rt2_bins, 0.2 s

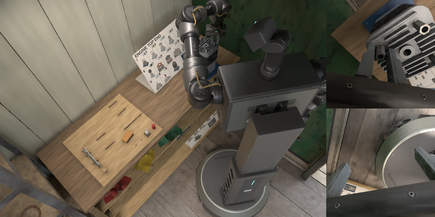R 106 -323 537, 0 0 -100, -97 26 0, 110. L 588 51 1114, 0 0 -100, 21 98 0, 21. Base. Camera -557 420 2332, 52 0 -85, -15 -98 -9

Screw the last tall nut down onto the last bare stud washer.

0 128 128 128 128 128 128 0 128 128 128 128 128 129 234 128 128 128
